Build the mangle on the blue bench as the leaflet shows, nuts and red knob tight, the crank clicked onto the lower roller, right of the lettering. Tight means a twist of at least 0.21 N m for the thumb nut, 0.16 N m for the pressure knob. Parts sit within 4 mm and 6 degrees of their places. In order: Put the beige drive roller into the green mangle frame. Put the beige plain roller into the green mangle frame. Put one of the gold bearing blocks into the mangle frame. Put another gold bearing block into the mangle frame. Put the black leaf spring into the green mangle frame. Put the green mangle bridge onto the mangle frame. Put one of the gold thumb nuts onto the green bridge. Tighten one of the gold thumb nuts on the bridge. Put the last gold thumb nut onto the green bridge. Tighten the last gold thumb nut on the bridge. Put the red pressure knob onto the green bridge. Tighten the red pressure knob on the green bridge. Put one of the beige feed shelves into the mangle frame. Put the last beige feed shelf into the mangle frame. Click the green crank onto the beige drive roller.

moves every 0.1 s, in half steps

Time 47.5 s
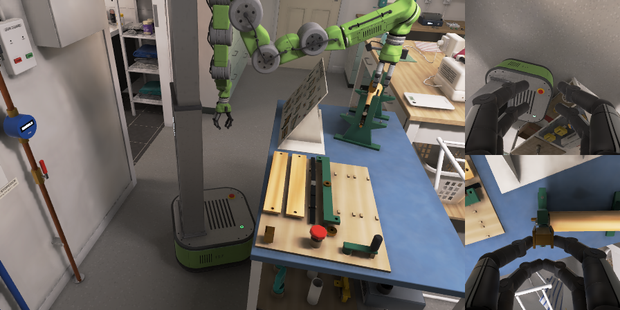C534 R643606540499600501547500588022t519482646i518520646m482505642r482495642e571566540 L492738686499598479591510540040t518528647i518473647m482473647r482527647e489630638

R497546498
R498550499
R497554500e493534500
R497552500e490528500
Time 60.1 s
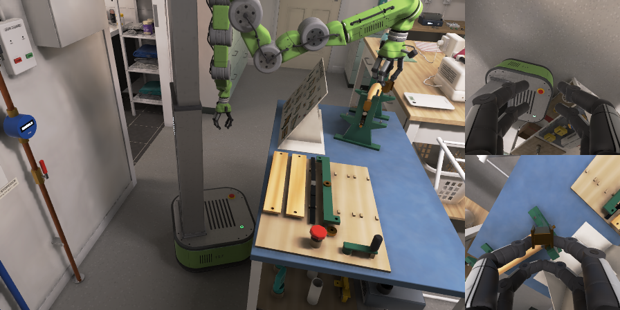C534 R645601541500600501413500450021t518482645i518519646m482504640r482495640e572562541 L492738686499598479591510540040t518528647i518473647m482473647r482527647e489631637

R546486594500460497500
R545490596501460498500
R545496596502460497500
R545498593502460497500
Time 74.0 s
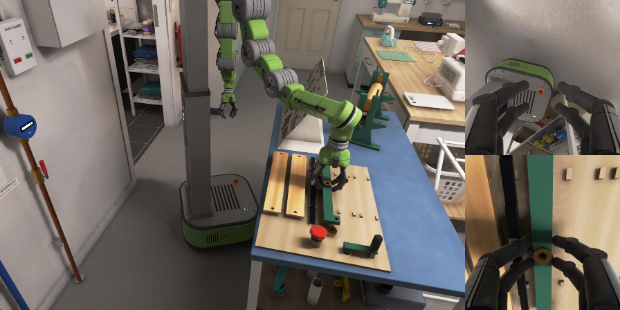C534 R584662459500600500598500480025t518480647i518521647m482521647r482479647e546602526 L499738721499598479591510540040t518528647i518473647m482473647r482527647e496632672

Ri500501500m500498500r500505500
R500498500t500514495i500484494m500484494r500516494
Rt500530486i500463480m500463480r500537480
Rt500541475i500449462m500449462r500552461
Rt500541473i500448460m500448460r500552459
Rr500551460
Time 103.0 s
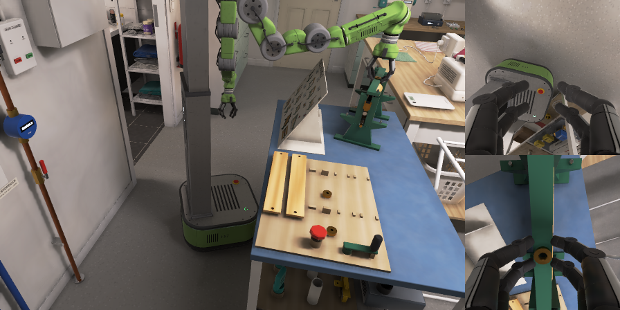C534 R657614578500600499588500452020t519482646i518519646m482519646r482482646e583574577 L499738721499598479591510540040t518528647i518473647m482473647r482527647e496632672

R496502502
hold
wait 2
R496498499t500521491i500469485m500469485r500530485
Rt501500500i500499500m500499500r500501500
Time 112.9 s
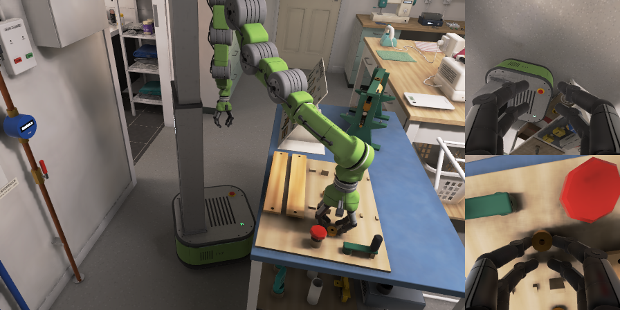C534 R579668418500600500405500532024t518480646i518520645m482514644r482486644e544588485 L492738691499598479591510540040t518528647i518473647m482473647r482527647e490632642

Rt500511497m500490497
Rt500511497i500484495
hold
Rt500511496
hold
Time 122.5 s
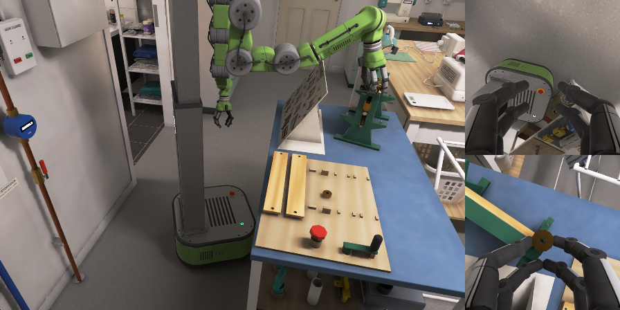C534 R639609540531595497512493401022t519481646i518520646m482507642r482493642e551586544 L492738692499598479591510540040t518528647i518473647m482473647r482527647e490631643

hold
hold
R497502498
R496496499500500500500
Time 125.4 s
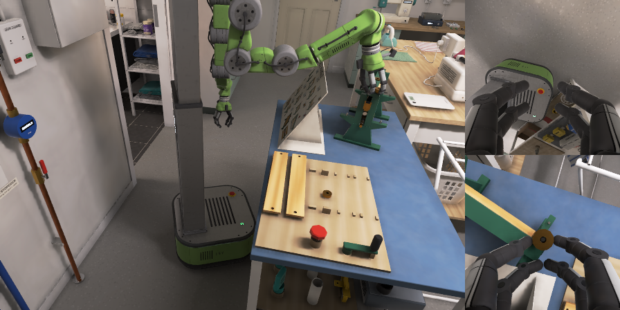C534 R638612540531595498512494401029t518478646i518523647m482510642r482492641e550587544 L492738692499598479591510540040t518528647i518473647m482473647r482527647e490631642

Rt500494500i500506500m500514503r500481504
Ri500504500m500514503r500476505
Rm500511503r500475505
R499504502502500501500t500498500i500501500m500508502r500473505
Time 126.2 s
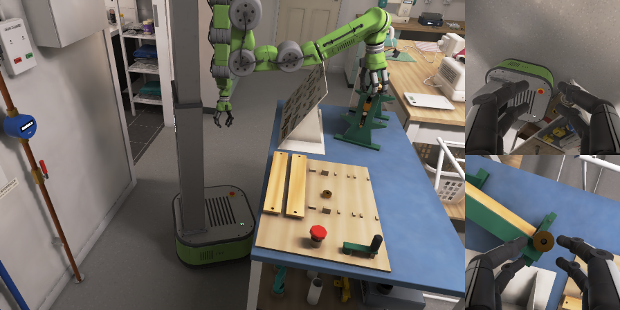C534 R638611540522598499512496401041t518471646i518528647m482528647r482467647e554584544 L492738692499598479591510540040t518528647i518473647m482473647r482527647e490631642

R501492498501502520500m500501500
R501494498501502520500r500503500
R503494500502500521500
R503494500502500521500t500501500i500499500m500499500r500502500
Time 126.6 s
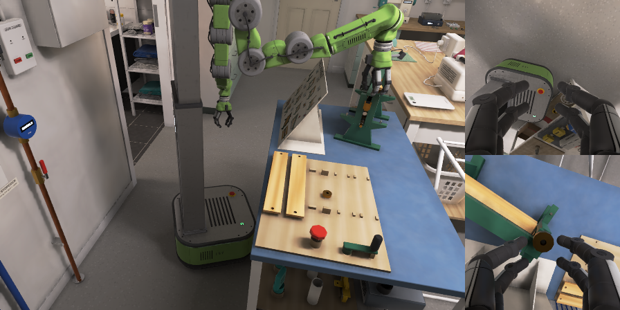C534 R639610541507600500512499401041t518471646i518529647m482529647r482471647e561575544 L492738692499598479591510540040t518528647i518473647m482473647r482527647e490631642

R501494498501496516500t500502500i500496499m500496499r500504499
R500494497500492510500t500506499i500490498m500490498r500509498
R498496496499490504500t500501500i500497500m500497500r500503500
R498498496500490500500i500502501m500502501r500498501
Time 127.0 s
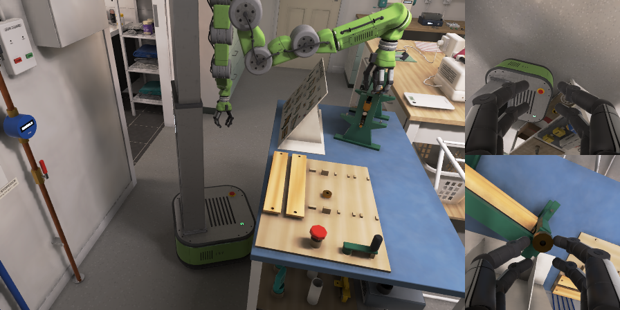C534 R639610540500600500518500402032t518475646i518523646m482523646r482476646e565569543 L492738692499598479591510540040t518528647i518473647m482473647r482527647e490631642

R498498499501490498500t500497501r500496501
R498500499500490500500t500502501i500498501m500498501r500502501
R498500499500490500500t500508500i500495500m500495500r500505500
R498500499500492500500t500510500r500507500
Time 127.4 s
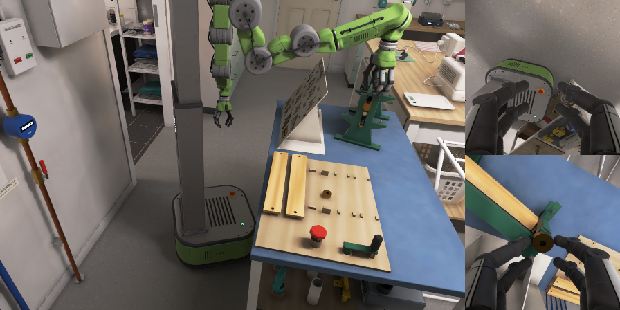C534 R639610540500600500525500403029t518478647i518523647m482523647r482477647e565569543 L492738692499598479591510540040t518528647i518473647m482473647r482527647e490631642

R498498499500494500500t500506500i500494500m500494500r500506500
Rt500501500i500499500m500495500r500505500
Rt500503499i500495499m500496499r500503499
Rt500508497i500489496m500492497r500508497
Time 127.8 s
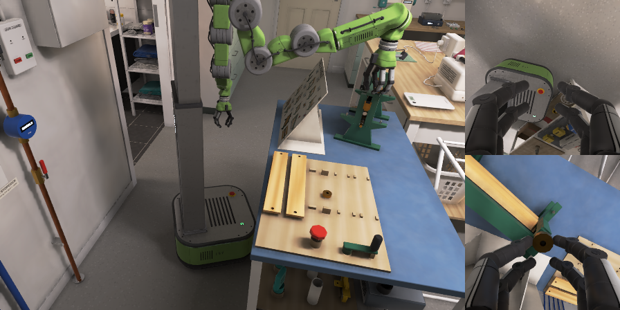C534 R639610540500600500526500404026t518480647i518522647m482518646r482482646e565568543 L492738692499598479591510540040t518528647i518473647m482473647r482527647e490631642

R497498500500508500500t500513495i500481493m500485494r500515494
R497498508500550500500t500521491i500470486m500476488r500524488
R498498513501594498500t500525487i500464481m500474485r500527485
R500498517498616499500t500523489i500466483m500482490r500518490
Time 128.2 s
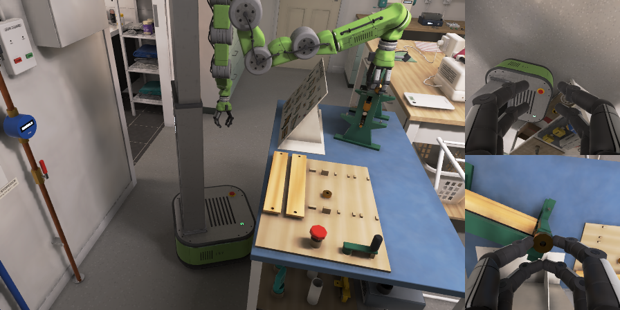C534 R639610542500600500482500402021t518482646i518520646m482505641r482495641e565571544 L492738692499598479591510540040t518528647i518473647m482473647r482527647e490631642

R503498517500620500500t500523490i500467485m500484492r500516492e509508509
R507498515500620500500i500468486m500485493r500515493e510498507
R510498514500620500500t500521491i500469486r500514493e513496506
R512498511500622500500t500520492i500470487m500487494r500513494e515498506
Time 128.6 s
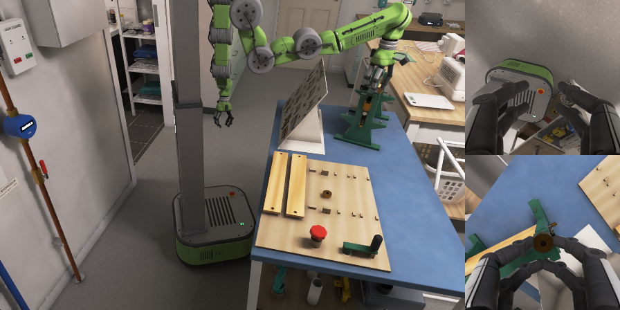C534 R641610544500600500419499442022t518483646i518521646m482505642r482495642e568572545 L492738692499598479591510540040t518528647i518473647m482473647r482527647e490631642

R514498508500622500500t500518493i500473489m500489495r500511495e518498503
R515498503500620500500t500517493i500475490m500492496r500508496e518498503
R514498500498620499500t500515494i500478491m500494497r500506497e517498500
R514498498498622499500t500513495i500480493m500496498r500504498e516498499
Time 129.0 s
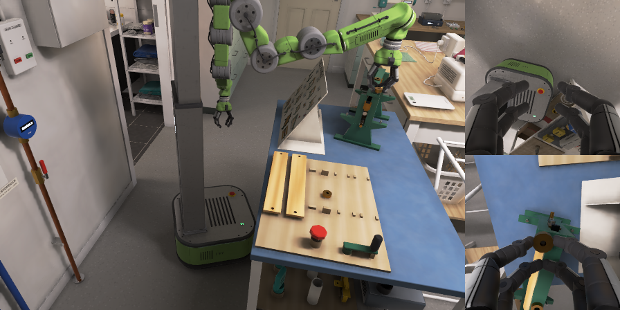C534 R645610545499600499407500536022t518482646i518521647m482506642r482494642e571571545 L492738691499598479591510540040t518528647i518473647m482473647r482527647e490632642

R513498495500622500500t500512496i500482494m500497499r500503499e515496496
R511498491501622498500i500483494m500498499r500502499e515496493
R508498489501620498500t500512496e510498493
R505498486500620500500t500511496i500485495m500499500r500501500e509498491
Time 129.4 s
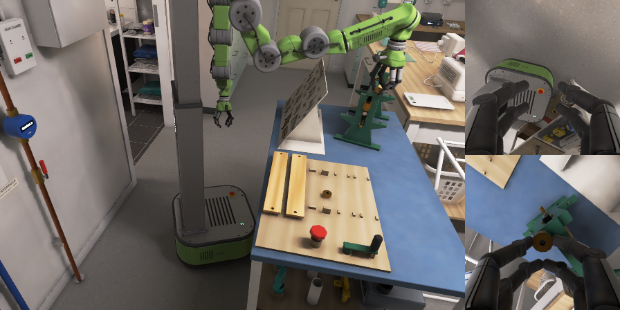C534 R647610542500600500458500591022t518482647i518520647m482507642r482494642e574570544 L492738692499598479591510540040t518528647i518473647m482473647r482527647e490632642

R502498484500620500500i500486496m500500501r500500501e506500492
R497498483500622500500t500510496i500488496m500501500r500499500e500502493
R493498485500622500500m500501500r500499500e496500492
R490498486500622500500t500509497i499490497m500502500r500498500e493500493
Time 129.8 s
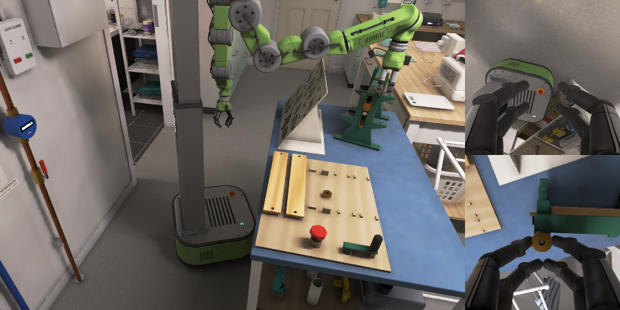C534 R647610539499600500543500590023t518481647i518519647m482508643r482492643e574570543 L492738692499598479591510540040t518528647i518473647m482473647r482527647e490632642

R486498488500622500500t500511496m500501500r500499500e489504495
R483498490500622500500t501515495i499485495m500496498r500504498e486508495
R482500495500620500500t501516494i499483494m500493497r500507497e484506498
R481500499500620500500t501517493i499482493m500493497r500507497e483504500
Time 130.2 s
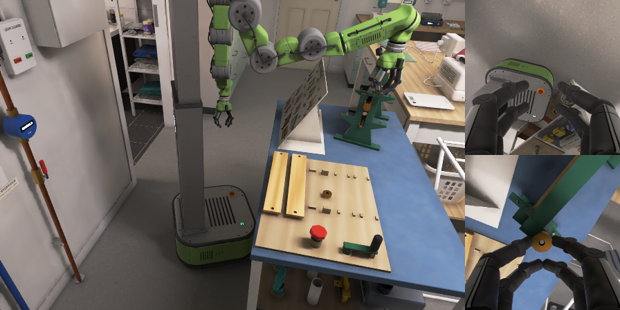C534 R644610536500600500599500514022t518481647i518519646m482506642r482494642e571571541 L492738692499598479591510540040t518528647i518473647m482473647r482527647e490632642

R479498502500622500500t500512495i499487495m500496498r500504498e482504502
R481498506500622500500t500504499i500495499m500499500r500501500e483506503
R484498508500612500500t500499500i500501500m500501500r500499500e488510504
R490498507500568500500t500498500m500502500r500498500
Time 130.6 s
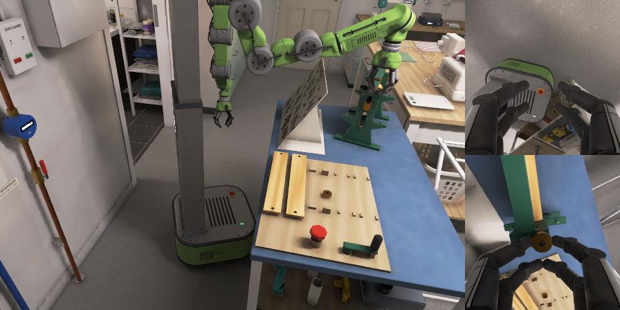C534 R641610537500600500578500438025t518480647i518521647m482507642r482493642e568573542 L492738692499598479591510540040t518528647i518473647m482473647r482527647e490632642

R496498502500514500500t500498500i500502500m500503500r500497500
R503498495500452500500t500498500i500502500m500503500r500497500
R510498493500406500500t500495500i500505500m500509502r500491502
R515498493500386500500t500494500i500507500m500514503r500486503
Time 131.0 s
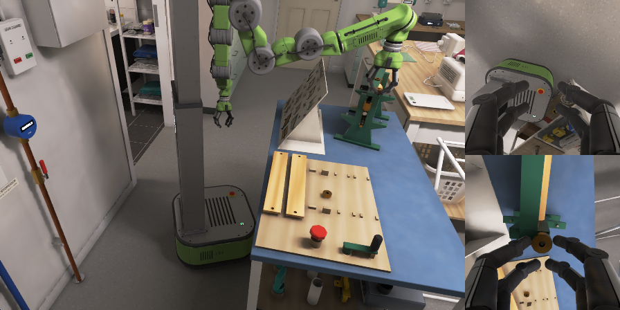C534 R642610537500600500597500475032t518476647i518524647m482513643r482487643e568571542 L492738692499598479591510540040t518528647i518473647m482473647r482527647e490632642

R515498496500382500500i500505499m500514503r500485503
R514498500501382498500i500502500m500511503r500489503e513486499
R515498506501382498500m500507502r500493502e516496502
R513498509500382500500m500504501e517498504
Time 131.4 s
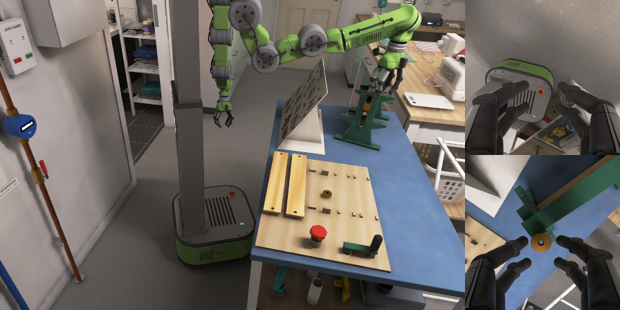C534 R646610537500600500582500557039t518472647i518528647m482526647r482474647e571568542 L492738692499598479591510540040t518528647i518473647m482473647r482527647e490632642

R511498512500382500500e514496505
R507500515500382500500e510498507
R503500517501382498500r500499500e507500507
R500498517501384498500e504502508
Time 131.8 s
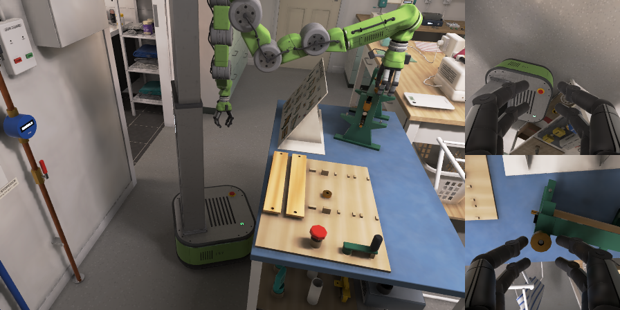C534 R648610541499600501511499599039t518472647i518527647m482527647r482473647e573567543 L492738692499598479591510540040t518528647i518473647m482473647r482527647e490632642

R497496518500382500500e501500508
R493498517498382499500e499500509
R490498515500382500500e494502508
R486500512500382500500e491504506
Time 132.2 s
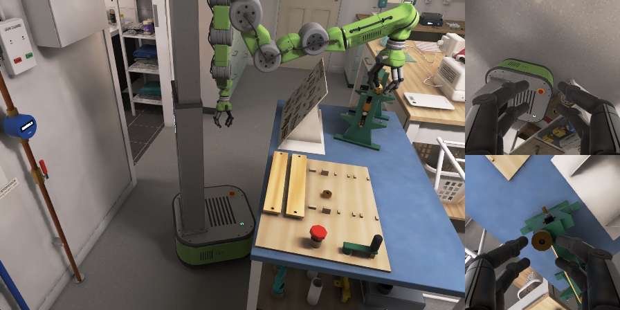C534 R647610544499600500432500574039t518472647i518527647m482527647r482473647e573567545 L492738692499598479591510540040t518528647i518473647m482473647r482527647e490632642

R483500510500382500500e489504505
R480498508500382500500e485504504
R479498505500382500500e486504502
R480498501500382500500e486506500
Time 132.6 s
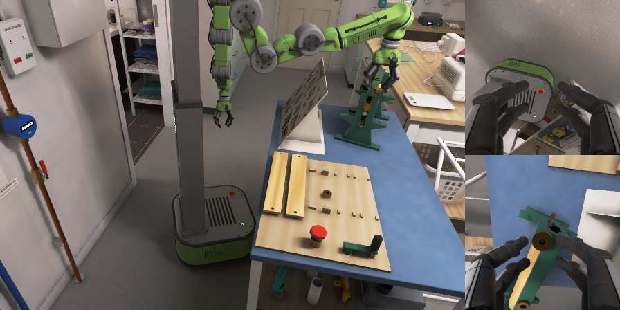C534 R643610545500600499400500497039t518472647i518527647m482527647r482473647e569568546 L492738692499598479591510540040t518528647i518473647m482473647r482527647e490632642

R481500496500382500500e487504498
R481500492500382500500e488502496
R484498488502380501500e489502495
R486498485500382500500e492502494
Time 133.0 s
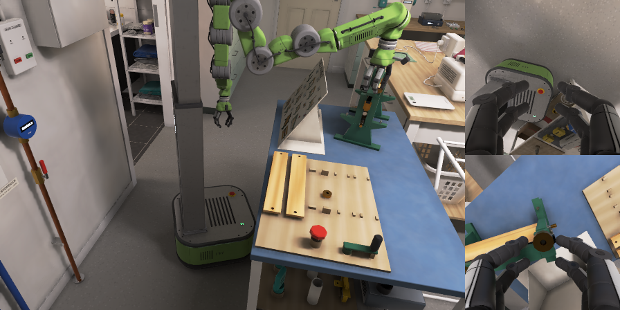C534 R640610544500600500437500422039t518472647i518527647m482527647r482473647e566569545 L492738692499598479591510540040t518528647i518473647m482473647r482527647e490632642

R489498485500382500500t500504500i500497500m500497500r500503500e492500494
R493500483500382500500t500506500i500491500m500492500r500509500e496500492
R494500484500390500500t500507500i500494500m500490500r500511500e500498493
R496500488500430500500t500507500i500494500m500495500r500505500
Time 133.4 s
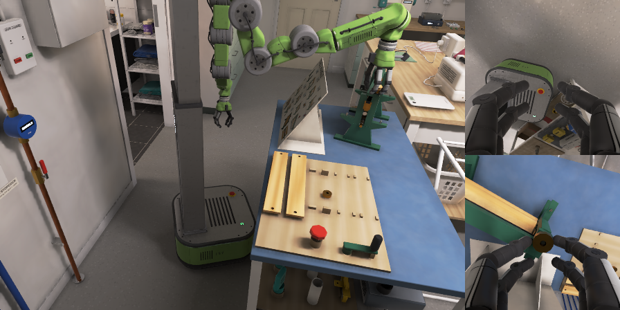C534 R639610540500600500512500401027t518478647i518522647m482520647r482481647e565569544 L492738692499598479591510540040t518528647i518473647m482473647r482527647e490631642

R498498496500472500500t500506500i500499500m500495500r500505500
Rt500509496i500485495m500489495r500512495
Rt500517492i500472488m500476489r500525489
R497498500500510500500t500518491i500469485m500475487r500525487
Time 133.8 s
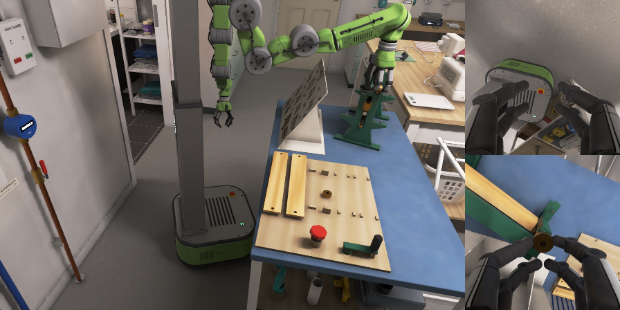C534 R639610540500600500517500401022t518482646i518520647m482506641r482495642e564569543 L492738692499598479591510540040t518528647i518473647m482473647r482527647e490631642

R498496506500550500500t500517492i500472487m500485493r500515492
R500496514500592500500t500518492i500471487m500487494r500513494
R505496518500616500500i500472488m500488495r500512494
R507496517500620500500e514508508
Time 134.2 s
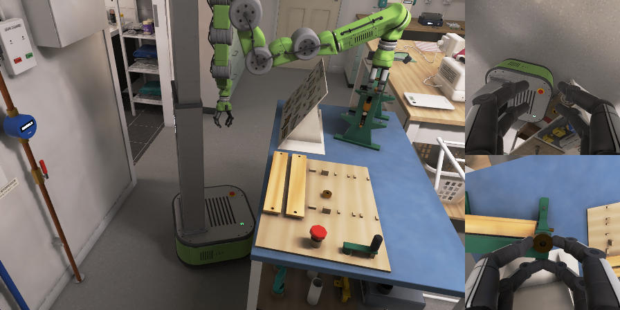C534 R640610543500600500452500412022t518482646i518520647m482506642r482495642e566572544 L492738692499598479591510540040t518528647i518473647m482473647r482527647e490631642

R511496515498620499500t501518493r500512494e513500506
R514496512498620499500i500473489m500489495r500511495e515496506
R516496509500622500500t500516494i500473489m500490495r500510495e518496503
R518496505501622498500t500514494i500475490m500492496r500509496e519496501
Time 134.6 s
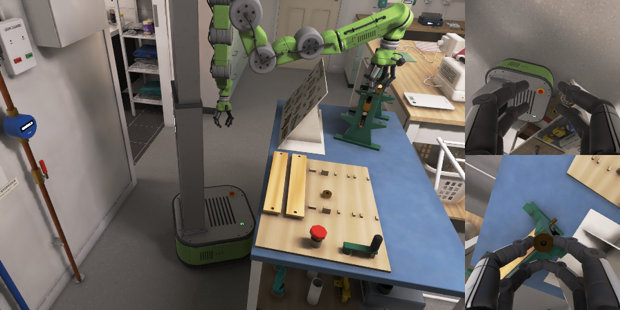C534 R642610545499600500405499470022t519483646i518521647m482506642r482495642e569571545 L492738692499598479591510540040t518528647i518473647m482473647r482527647e490631642

R517498500500620497500t500512495i500477491m500494497r500506497e519496501
R517498497498620499500t500510497i500480493m500496499r500504499e518496498
R517496493500620500500t500509497i500481494m500498500r500502500e520496497
R515498489500622500500t500508497i500483494m500499500r500501500e516496494
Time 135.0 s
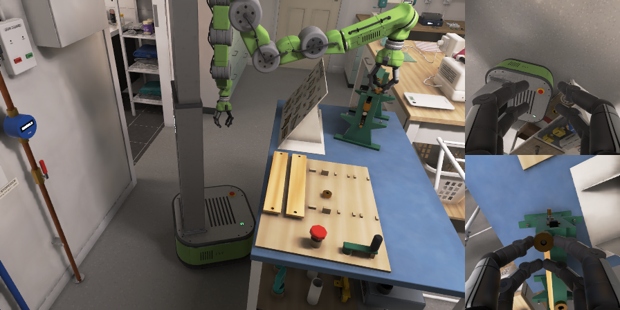C534 R646610544499600500422499563022t518483647i518521647m482507643r482494643e573570545 L492738692499598479591510540040t518528647i518473647m482473647r482527647e490632642

R512498486498620499500t500507497i500485495m500501500r500499500e510498493
R509498484498620499500t500505498i500487496m500503501r500497501e507500493
R505498482501620498500t500504499i500489497m500504502r500496502e504502491 Le500494503
R501498481501622498500t500505498m500503501r500497501e500500490
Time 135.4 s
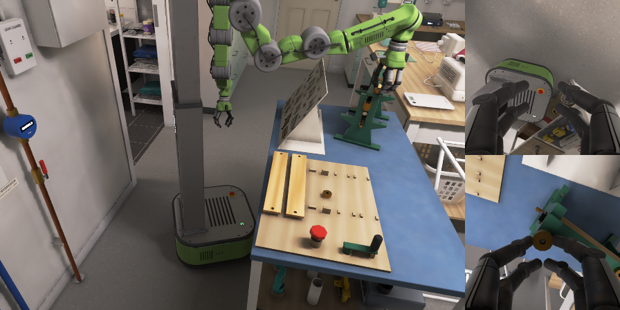C534 R648610541500600501499499600023t519481647i518520647m482510644r482491644e575570543 L492738692499598479591510540040t518528647i518473647m482473647r482527647e490632642

R495498479500622500500t500508497i500486495m500499499r500501499e496500492
R489498480500620500500i500488496m500498499r500502499e493504493
R487498484500620500500t500510496i500487495m500497498r500504498e490506493
R483500486500622500500t500513496i500483494m500494498r500506498e488504496
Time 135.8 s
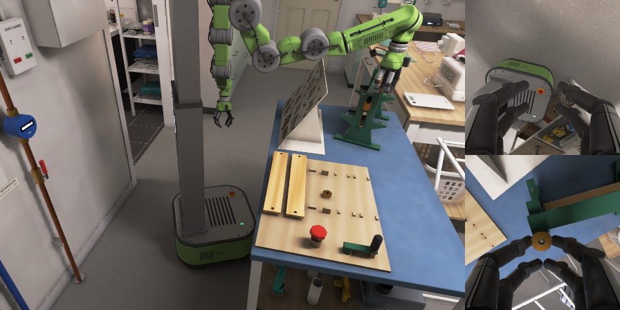C534 R647610537500600501568499573023t519480647i518519647m482508643r482492643e573571542 L492738692499598479591510540040t518528647i518473647m482473647r482527647e490631642

R480498491500622500500t500514495i500483493m500494498r500506497e485504497
R479498495500622500500t500516494i500481492m500493497r500507497e484504498
R478500499500620500500t500514495i500482493m500495498r500505498e484502501
R478498504500622500500t500510497i500487496m500497499r500503499e483498503 Le500504497
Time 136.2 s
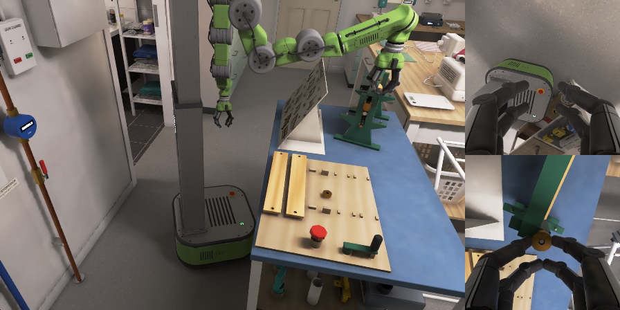C534 R643610536501600500600499494022t519480647i518519647m482506642r482494643e569572541 L492738692499598479591510540040t518528647i518473647m482473647r482527647e490631643

R480498508502622501500t500503499i500496499m500499500r500501500e488504504
R483498510502612501500t500499500i500501500m500501500r500499500
R491498509500568500500t500499500i500501500m500501500r500499500
R498498503500512500500t500498500i500502500m500502500r500498500
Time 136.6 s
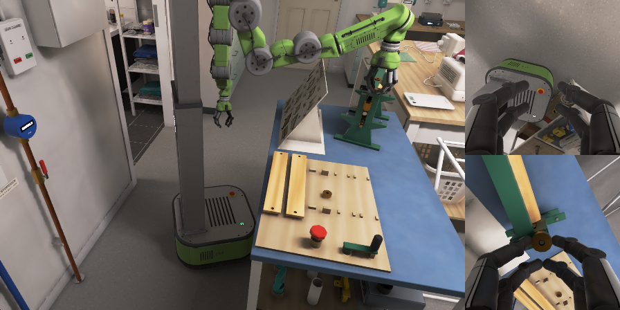C534 R640610538501600500570499429027t518478647i518521647m482508643r482493643e567574542 L492738692499598479591510540040t518528647i518473647m482473647r482527647e490632642

R505498496500450500500t500498500i500502500m500503500r500497500
R511498491500406500500t500495499i500505499m500509501r500491501
R513500492500384500500t500494499i500507499m500515502r500485502
R515500493500380500500t500496500i500505500m500515503r500485503
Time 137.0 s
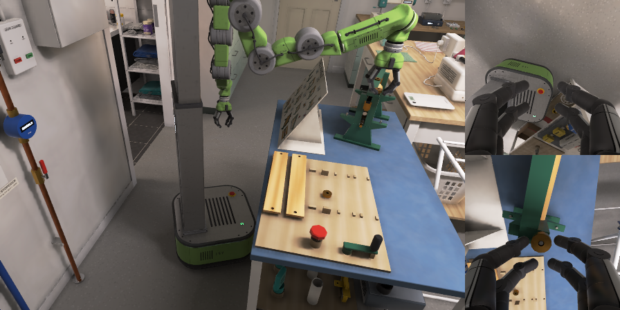C534 R643610536500600500599500488037t518473647i518526646m482518644r482483644e569571542 L492738692499598479591510540040t518528647i518473647m482473647r482527647e490632642

R516498499500380500500t500499500i500503500m500511502r500488502e516480499
R515498503500380500500m500507502e516488502
R514498508500380500500r500496501e515494503
R512498511501380498500e514498505
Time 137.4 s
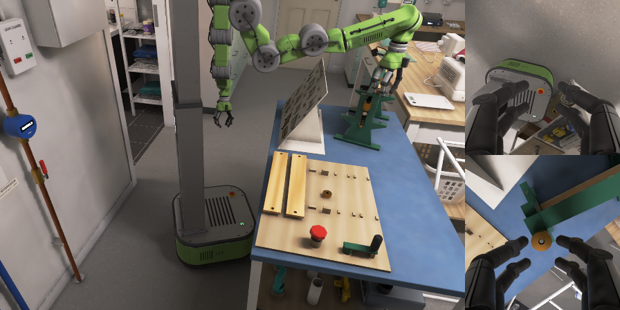C534 R647610537499600500573500568039t518472647i518528647m482527646r482473646e572567542 L492738692499598479591510540040t518528647i518473647m482473647r482527647e490632642

R510498514501380498500e511500505
R506498516500380500500e509498509
R502498518500380500500e506498509
R497498518500380500500e501500508
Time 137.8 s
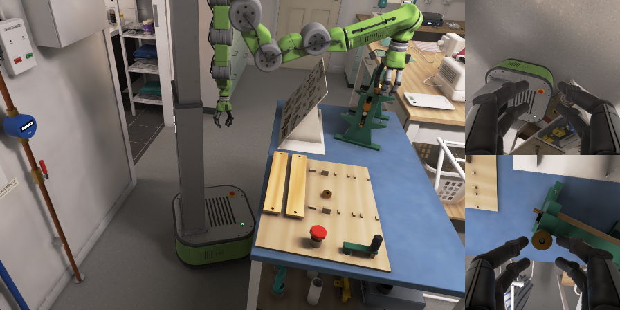C534 R648610541499600500495500600039t518473647i518528647m482527647r482473647e574567543 L492738692499598479591510540040t518528647i518473647m482473647r482527647e490632642

R493500517501380498500e496502509
R490500517501380498500e494504508
R487498515500380500500e491504509
R485498511498380499500e490504507
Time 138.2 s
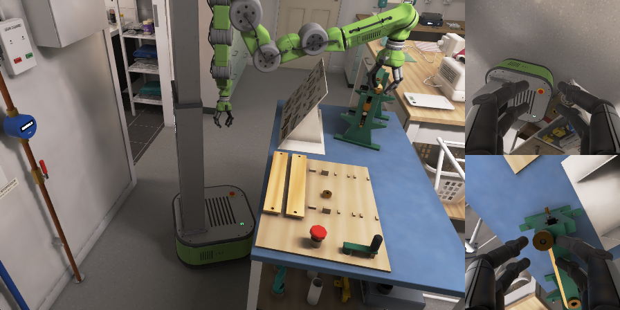C534 R646610544499600500420500560039t518473647i518528647m482527647r482473647e572568545 L492738692499598479591510540040t518528647i518473647m482473647r482527647e490632642

R483498507500380500500e487504505
R479500505500380500500e486506502
R480498501500380500500e484504501
R478498497500378500500e484504498
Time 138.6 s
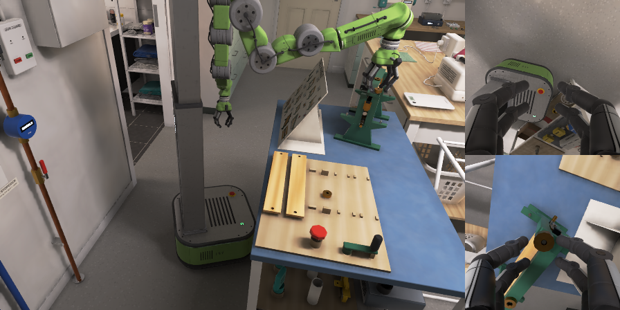C534 R643610545500600500403500477039t518473647i518528647m482527647r482473647e569569546 L492738692499598479591510540040t518528647i518473647m482473647r482527647e490632642

R480498493500378500500e485502497
R483500490500380500500e488504496
R486500485500380500500e492504494
R488498482500380500500t500503500i500497500m500497500r500503500e493500493
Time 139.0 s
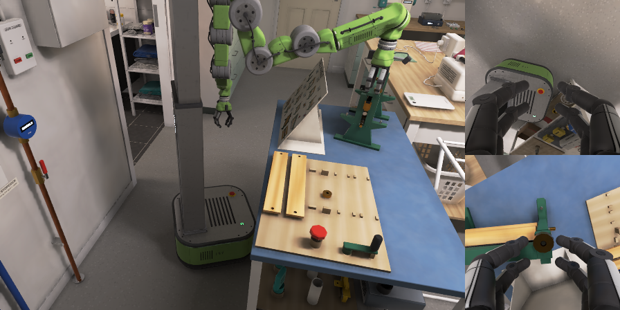C534 R640610543501600500455500411039t518473647i518528647m482527647r482473647e566570545 L492738692499598479591510540040t518528647i518473647m482473647r482527647e490631642

R491498481500380500500t500509500i500492500m500492500r500508500e496498492
R494498484500388500500t500504499i500494499m500494499r500506499e497492493
R498500489500428500500t500518494i500475491m500475491r500525491
R499498494500472500500t500503500i500497500m500497500r500503500
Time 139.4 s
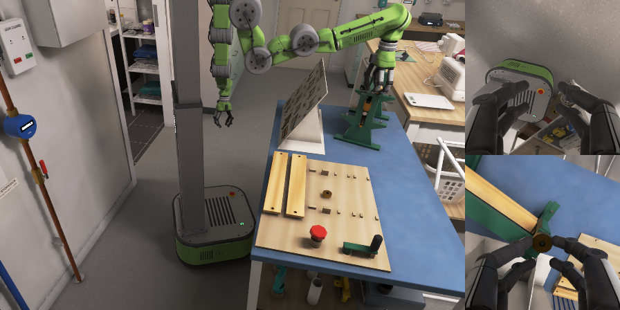C534 R639610540500600500518500402023t518480646i518519645m482512643r482487643e564568543 L492738692499598479591510540040t518528647i518473647m482473647r482527647e490631643

Rt500498501i500502501m500499502r500502502
R497498500t500514495i500479492m500489496r500511496
R497500500500508500500t500530484i500458475m500465478r500535478
R497500508500548500500t500535480i500452468m500459469r500541469
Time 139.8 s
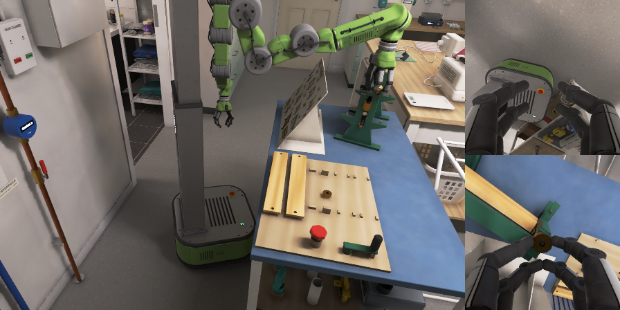C534 R639610540500600500516500401021t518481646i518519646m482505642r482495642e565568543 L492738692499598479591510540040t518528647i518473647m482473647r482527647e490631643

R498498513500594500500t500530483i500457473m500472480r500528480
R503498517500616500500t500530485i500458475m500473483r500527483
R506498516500620500500t500529486i500459477m500475485r500525485e514514508
R508498516500620500500t500528486i500460477e514504508
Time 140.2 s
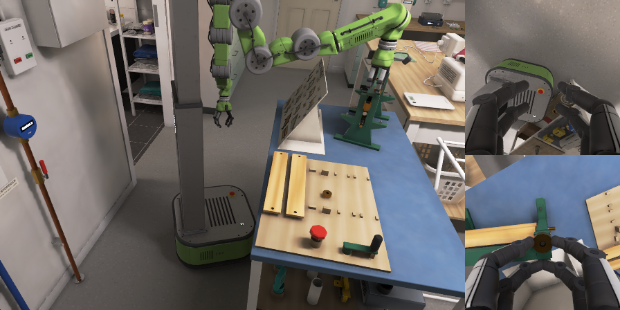C534 R640610543500600500444500417021t518482645i518519646m482505641r482495641e566572545 L492738692499598479591510540040t518528647i518473647m482473647r482527647e490631643

R511498512500620500500t500527487i500461478m500476485r500524485e515498506
R513498509500622500500t500525488i500463480m500478487r500521487e517496504
R514498508500622500500t500523490i500465482m500480489r500520489e518496503
R515498503500620500500t501522491i500466484m500482490r500518490e517496500
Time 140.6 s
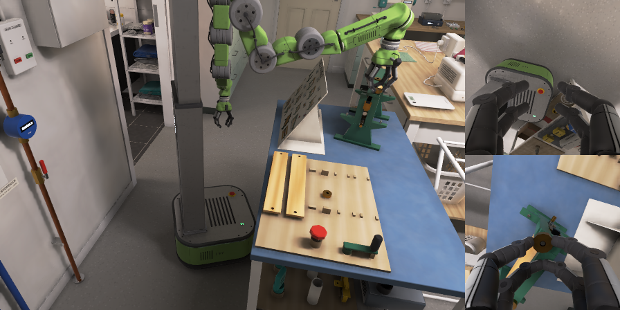C534 R643610545499600500400499501021t518482646i518519646m482505642r482495642e570571545 L492738691499598479591510540040t518528647i518473647m482473647r482527647e490631642

R516498499500620500500i500467484e517496500
R515498496500622500500t500521491i500469485m500484491r500516491e517498497
R513498492498620499500t500519492i500470487m500485493r500514493e513498495
R511498488500620497500t499518493i500472488m500487494r500512494e511498495
